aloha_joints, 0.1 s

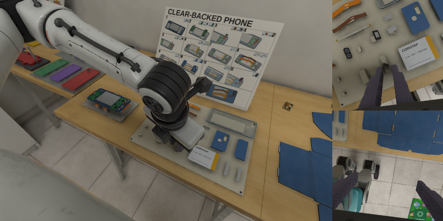R joints 170 57 -123 107 -41 115 -132, 279 -304 1199, 0 0 -100, 0 -100 0, 128. L joints 107 39 -107 133 79 -77 79, 379 127 890, 27 0 -96, -27 -96 -7, 20. Torso joints 316. Base. Head 28 46. Camera 141 38 1286, 61 33 -72, 47 -88 0
[1.862, 0.677, -1.872, 2.316, 1.376, -1.347, 1.379, 0.16, 2.961, 1.003, -2.139, 1.862, -0.722, 2.011, -2.298, 1.00, 0.316, 0.000, 0.000, 0.000, 0.489, 0.801]

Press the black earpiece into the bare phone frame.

[1.873, 0.676, -1.862, 2.283, 1.433, -1.350, 1.190, 0.16, 2.961, 1.003, -2.139, 1.862, -0.722, 2.010, -2.298, 1.00, 0.316, 0.000, 0.000, 0.000, 0.488, 0.801]
